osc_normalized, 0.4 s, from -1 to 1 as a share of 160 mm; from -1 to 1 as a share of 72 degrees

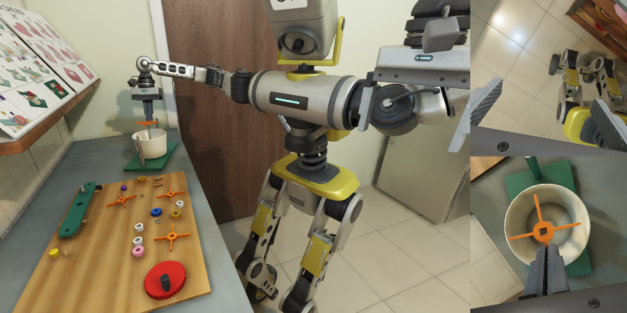R 250 -585 167, 18 18 -97, 73 -69 0, 2. L 195 281 309, 0 0 -100, 0 -100 0, 110. Base. Camera 613 359 441, -59 -67 -44, -74 67 -3

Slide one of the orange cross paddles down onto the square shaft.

[0.000, 0.000, -0.163, 0.000, 0.000, 0.000, 1.00, 0.000, 0.000, 0.000, 0.000, 0.000, 0.000, -1.00, 0.000, 0.000, 0.000]
